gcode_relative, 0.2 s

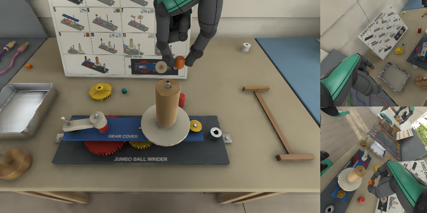R 434 -32 205, 1 0 -100, 0 100 0, 6, tips 15 32 124, 16 60 125, 7 45 65, -10 42 57, -22 41 52. L 423 444 304, -5 -9 -99, -90 44 1, 33, tips 15 -14 125, 15 -80 126, 6 -43 74, -10 -40 66, -21 -39 59. Base. Head 0 34. Camera 220 0 354, 61 0 -79, 0 -100 0

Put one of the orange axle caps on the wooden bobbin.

T1 G91 G1 X-24.8 Y12.5 Z10.1 A0.1 B-0.2 C0.2 S0.0
T2 G91 G1 X0.0 Y0.0 Z0.0 A0.0 B0.0 C0.0 S32.8
